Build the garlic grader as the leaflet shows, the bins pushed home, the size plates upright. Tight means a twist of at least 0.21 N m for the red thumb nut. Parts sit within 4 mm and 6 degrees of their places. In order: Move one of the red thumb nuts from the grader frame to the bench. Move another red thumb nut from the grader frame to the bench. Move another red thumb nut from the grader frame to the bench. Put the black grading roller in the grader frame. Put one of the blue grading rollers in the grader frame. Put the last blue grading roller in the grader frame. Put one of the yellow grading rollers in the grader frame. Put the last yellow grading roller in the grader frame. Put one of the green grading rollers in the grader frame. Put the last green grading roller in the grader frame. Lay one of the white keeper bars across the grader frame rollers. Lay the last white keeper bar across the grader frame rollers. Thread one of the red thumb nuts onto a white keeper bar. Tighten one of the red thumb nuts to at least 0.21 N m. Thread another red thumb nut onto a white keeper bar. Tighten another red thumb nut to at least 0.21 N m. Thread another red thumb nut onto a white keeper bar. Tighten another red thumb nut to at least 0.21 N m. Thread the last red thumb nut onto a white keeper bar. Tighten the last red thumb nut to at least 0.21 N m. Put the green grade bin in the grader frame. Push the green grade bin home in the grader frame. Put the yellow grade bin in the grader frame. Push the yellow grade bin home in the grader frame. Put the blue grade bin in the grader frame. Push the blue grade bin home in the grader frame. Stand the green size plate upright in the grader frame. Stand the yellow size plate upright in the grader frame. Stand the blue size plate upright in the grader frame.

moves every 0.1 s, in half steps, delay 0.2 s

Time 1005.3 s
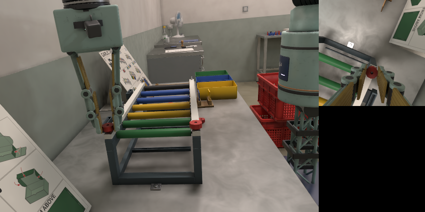C519 R466547382500600500400500492026e555441457

R500500500500574500510
R500500500500550500508
R500500500500522500500
hold
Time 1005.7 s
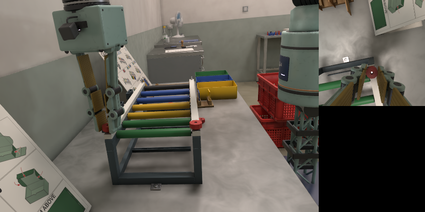C519 R466547382500600500413500549026e555441457

R500500500500498500500
R500500500500474500500
R500500500500442500500
R500502500500420500500
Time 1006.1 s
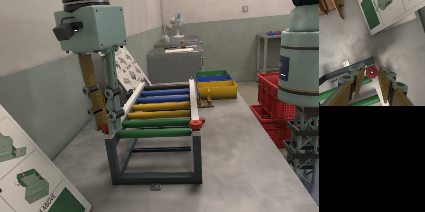C519 R466547382500600500418500557034e555441457

R500500500500416500500
R500500500500416500500
R500500500500416500500
R500500500500416500500
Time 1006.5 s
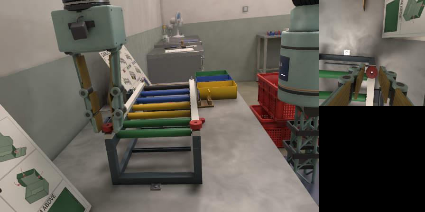C519 R466547382500600500400500510034e555441457

R500500500500418500500
R500500500500418500500
R500500500500416500500
R500500500500416500500
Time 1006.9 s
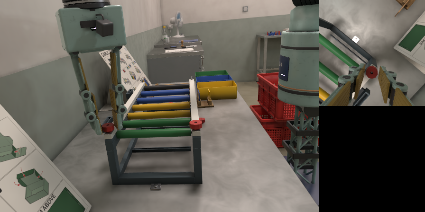C519 R466547382500600500413500450034e555441457

R500500500500416500500
R500500500500418500500
R500500500500418500500
R500500500500418500500
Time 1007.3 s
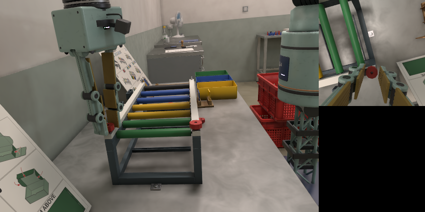C519 R466547382500600500459500409034e555441457

R500500500500416500500
R500498500500416500500
R500500500500416500500
R500500500500418500500
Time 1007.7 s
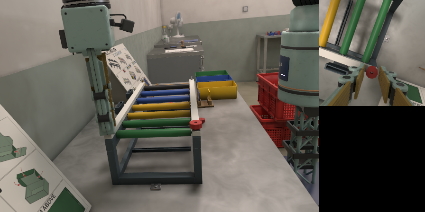C519 R466547382500600500519500402034e555441457

R500500500500418500500
R500500500500416500500
R500500500500416500500
R500500500500418500500
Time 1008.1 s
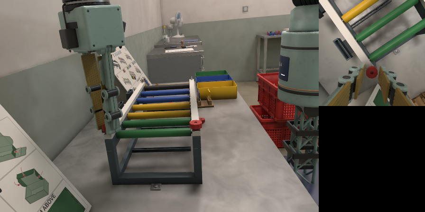C519 R466547382500600500572500431034e555441457

R500500500500418500500
R500502500500416500500
R500502500500416500500
R500500500500418500500
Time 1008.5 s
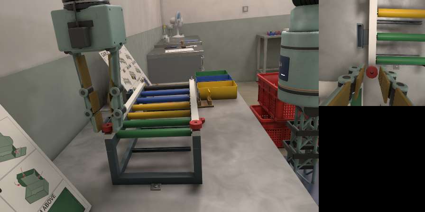C519 R466547382500600500599500486034e555441457

R500498500500418500500
R500500500500416500500
R500500500500416500500
R500500500500416500500
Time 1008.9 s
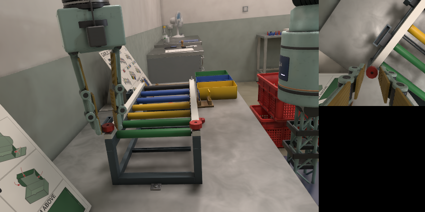C519 R466547382500600500589500546034e555441457

R500500500500418500500
R500500500500418500500
R500500500500418500500
R500500500500416500500
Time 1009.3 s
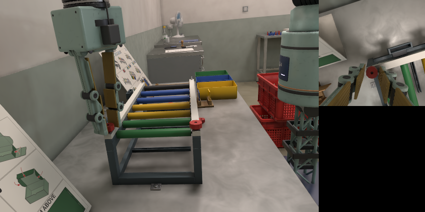C519 R466547382500600500545500589034e555442457

R500500500500422500500
R500500500500434500500
R500498500500456500500
R500500500500480500500
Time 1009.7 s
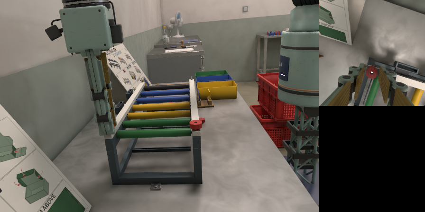C519 R466547382500600500486500599034e555442457

hold
hold
R500500500500500500480
hold
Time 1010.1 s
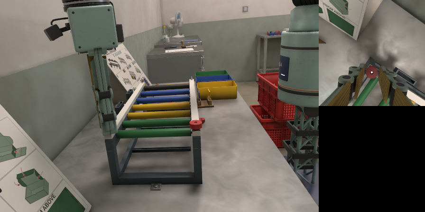C519 R466547382500600500466500594034e555441457

hold
hold
R500500500500510500500
R500500500500538500500
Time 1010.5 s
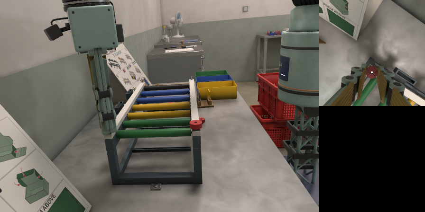C519 R466547382500600500466500594025e555441457

R500500500500568500500
R500500500498582501500
R500500500498584501500
R500500500500584500500
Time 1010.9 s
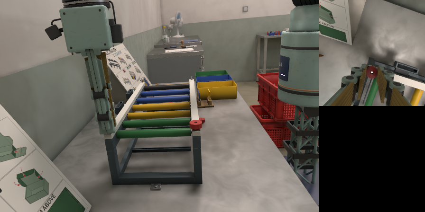C519 R466547382500600500500500600025e555442457

R500500500500582500500
R500500500500582500500
R500500500500584500500
R500500500500584500500
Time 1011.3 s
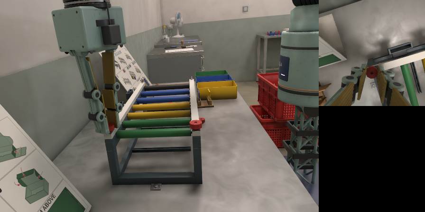C519 R466547382500600500558500582025e556440457

R500500500500584500500
R500500500500584500500
R500500500500582500500
R500500500500582500500
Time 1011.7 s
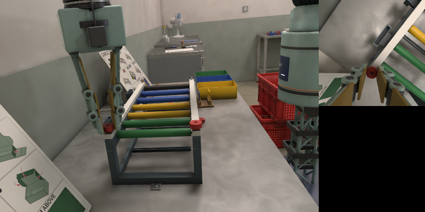C519 R466547382500600500595500532025e555441457

R500500500500584500500
R500500500500584500500
R500500500500584500500
R500500500500582500500
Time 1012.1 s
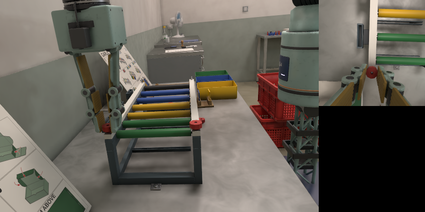C519 R466547382500600500596500471025e555441457

R500500500500584500500
R500500500500584500500
R500500500500584500500
R500500500500582500500
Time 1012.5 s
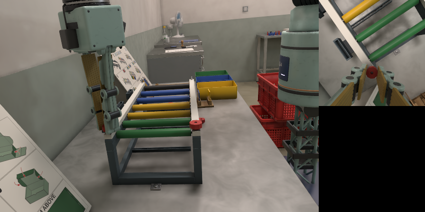C519 R466547382500600500561500421025e555441457

R500500500500582500500
R500500500500584500500
R500500500500584500500
R500500500500582500500
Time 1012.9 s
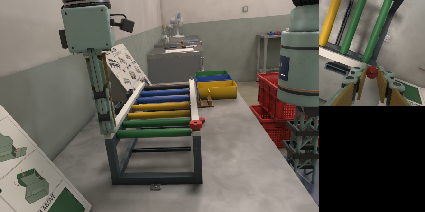C519 R466547382500600500504500400025e555441457

R500500500500582500500
R500500500500584500500
R500500500500584500500
R500500500500584500500
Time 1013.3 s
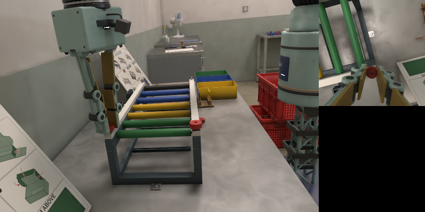C519 R466547382500600500446500416025e555441457

R500500500500584500500
R500500500500582500500
R500500500500582500500
R500500500500584500500
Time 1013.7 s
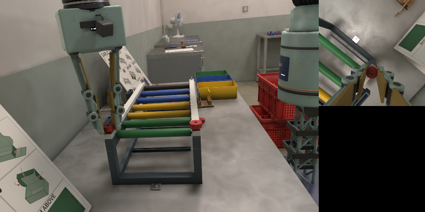C519 R466547382500600500407500464025e555442457

R500500500500584500500
R500500500501582502500
R500500500501572502500
R500500500500560500510
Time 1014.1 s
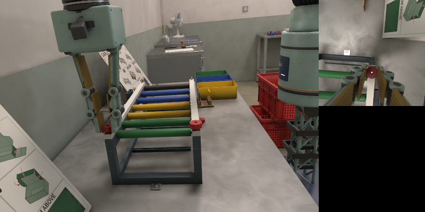C519 R466547382500600500403500524025e555441457

R500500500500536500500
hold
hold
R500500500501492502500
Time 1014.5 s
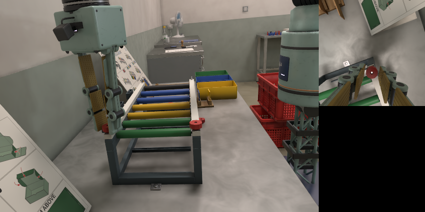C519 R466547382500600500418501557035e555441457

R500500500501464502500
R500500500500434500500
R500500500500420500500
R500500500500416500500
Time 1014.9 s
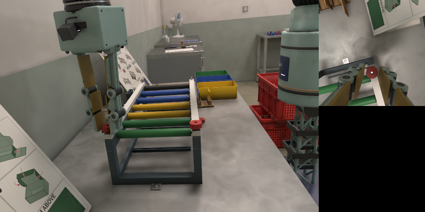C519 R466547382500600500409500542035e555441457

R502498499500416500500
R500500500500416500500
R500500500500418500500
R500500500500418500500
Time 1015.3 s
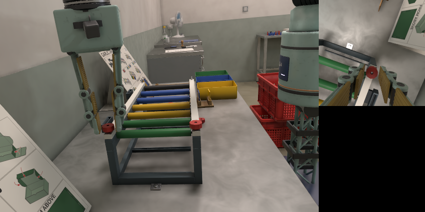C519 R466547382500600500402500482035e556440457

R500500500500416500500
R500500500500416500500
R500500500500416500500
R500500500500418500500
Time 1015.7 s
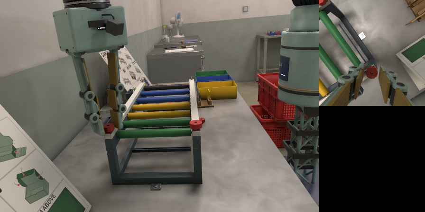C519 R466547382500600500431500428035e556440457

R500500500500418500500
R500500500502416499500
R500500500500416500500
R500502500500416500500
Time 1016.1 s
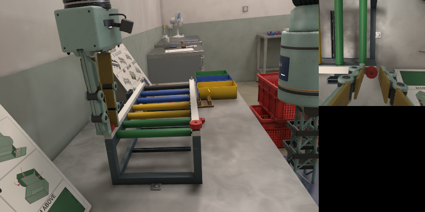C519 R466547382500600500485500401035e555440457

R501500502500418500500
R500500500500418500500
R500500500500418500500
R500498500500416500500
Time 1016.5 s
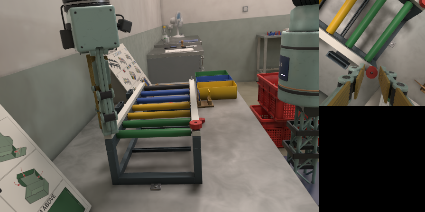C519 R467547382500600500546500411035e555441457

R500502500500416500500
R500502500500416500500
R500500500500418500500
R500500500500418500500
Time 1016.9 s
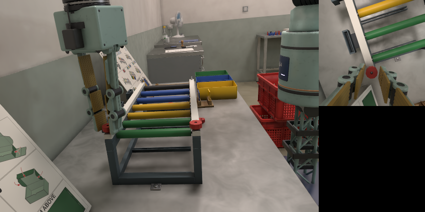C519 R467547382500600500589500454035e555441457

R500500500500416500500
R500500500500416500500
R500500500500418500500
R500500500500418500500
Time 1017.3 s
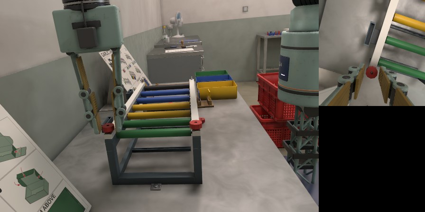C519 R466547382500600500599500515035e555441457

R500500500500416500500
R500500500500416500500
R500500500500418500500
R500500500500418500500
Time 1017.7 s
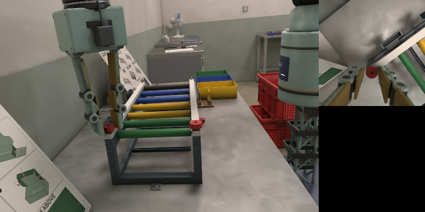C519 R467547382500600500572500569035e555442457

R500500500500418500500
R500498500500416500500
R500500500500418500500
R500502500500424500500
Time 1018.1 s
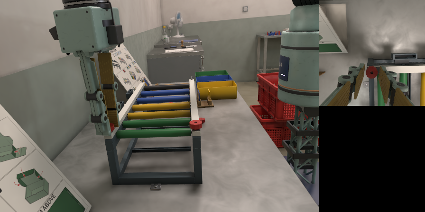C519 R467547382500600500519500598035e555441457

R500500500500436500500
R500498500500460500500
hold
hold
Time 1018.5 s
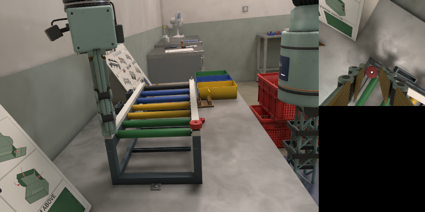C519 R467547382500600500467500595035e555441457

hold
R500500500500500500479
hold
hold
hold
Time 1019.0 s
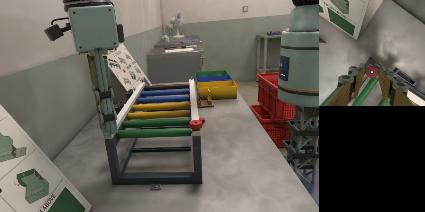C519 R467547382500600500465500594034e556441457

R500500500500516500500
R500500500500548500500
R500500500500574500500
R500500500500584500500
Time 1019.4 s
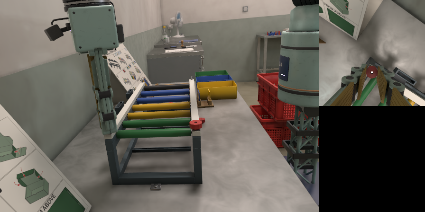C519 R467547382500600500469500595025e556441457

R500500500500584500500
R500500500498584501500
R500500500498584501500
R500500500500582500500
